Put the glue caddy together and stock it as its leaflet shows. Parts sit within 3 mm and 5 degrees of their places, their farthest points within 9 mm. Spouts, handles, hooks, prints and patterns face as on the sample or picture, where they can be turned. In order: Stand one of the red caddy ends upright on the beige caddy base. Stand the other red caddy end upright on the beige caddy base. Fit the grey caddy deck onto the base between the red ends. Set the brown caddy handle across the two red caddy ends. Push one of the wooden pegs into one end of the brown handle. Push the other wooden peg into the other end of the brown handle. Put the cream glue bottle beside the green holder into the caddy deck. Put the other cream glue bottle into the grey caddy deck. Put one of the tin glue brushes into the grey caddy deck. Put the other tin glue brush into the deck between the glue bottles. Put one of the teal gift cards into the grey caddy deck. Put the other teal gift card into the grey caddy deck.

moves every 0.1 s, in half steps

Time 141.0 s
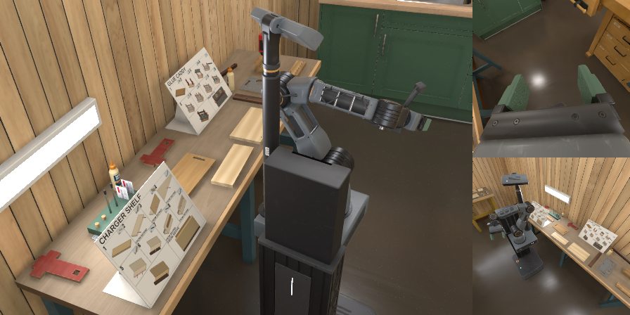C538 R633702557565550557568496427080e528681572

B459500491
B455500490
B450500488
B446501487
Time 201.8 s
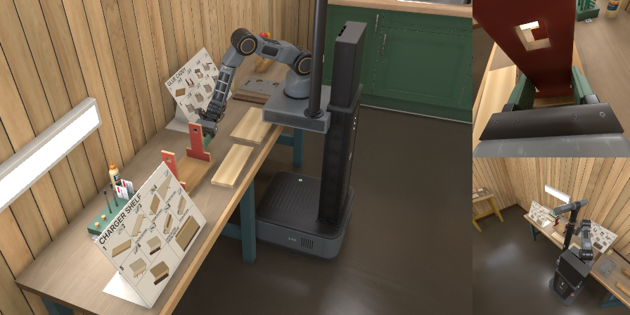C538 R445798667460535415409500542060e501705724

hold
hold
hold
hold
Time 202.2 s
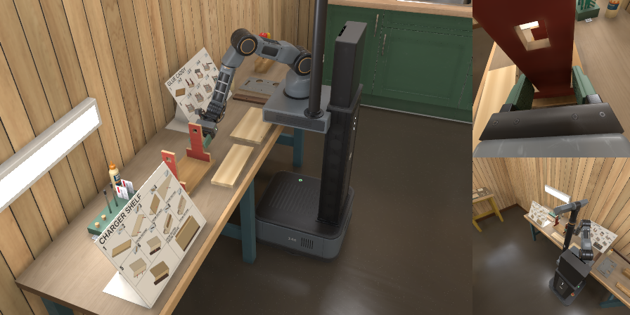C538 R445798667460534415409500542068e501705724

hold
R503500503
R506490513
R512480524
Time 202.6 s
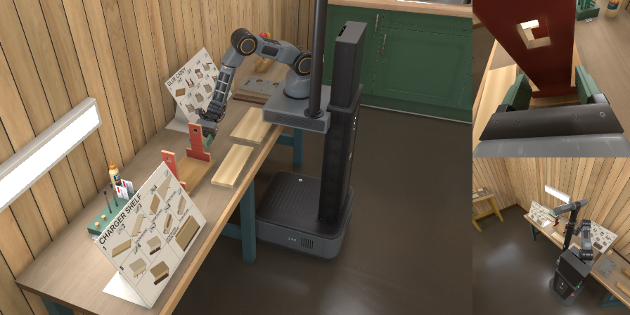C538 R445797668460534415409500542073e501704724

R517472533
R519472536
R515476531
R512482524
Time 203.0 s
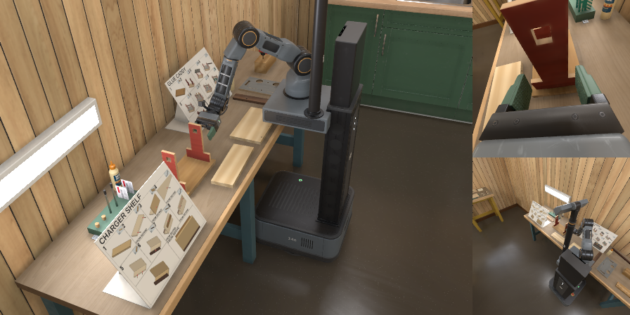C538 R449792675460535415409500542073e503698729

R505490512
R501496504
hold
hold
E499500
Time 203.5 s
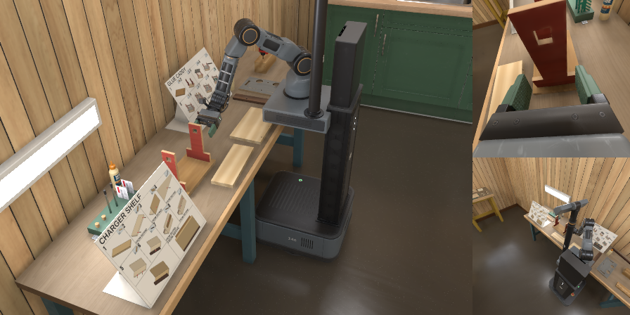C538 R449790676460534415409500542073e504697730

E488500
E468499
E442499
E413498
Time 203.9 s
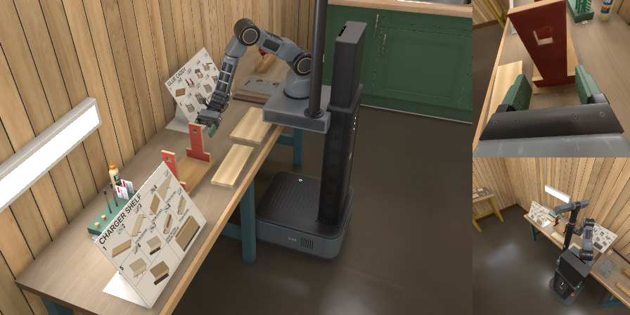C538 R449791676460534415409500542073e504697730

E387498
E363497
E345497
E332497
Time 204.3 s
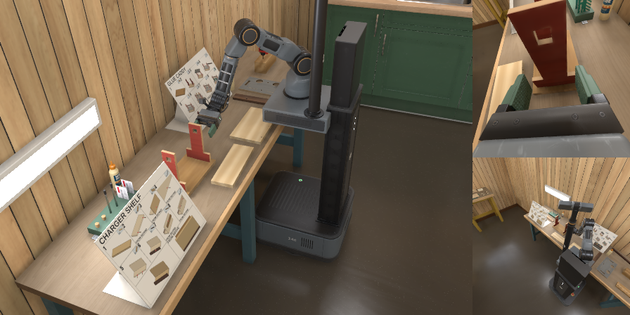C538 R449791676460534415409500542073e504697730

E324497
E323497
E327496
E338497
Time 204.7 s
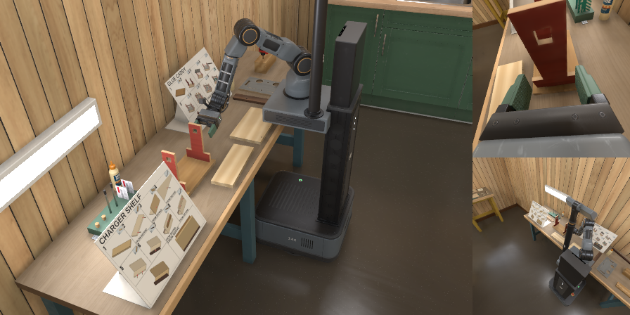C538 R449791676460534415409500542073e504697730

E355497
E376498
E402498
E430498
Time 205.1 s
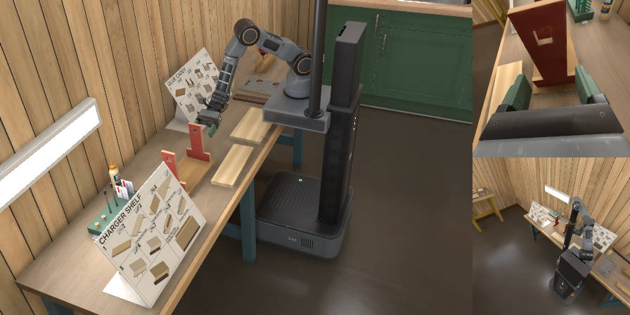C538 R449791676460534415409500542073e504697730

hold
hold
hold
hold
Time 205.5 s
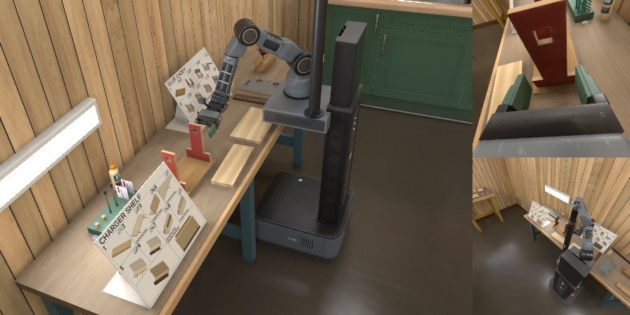C538 R449791676460534415409500542073e504697730

hold
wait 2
R508500514503494503522
R517500528505488508500
R525500546506482513500
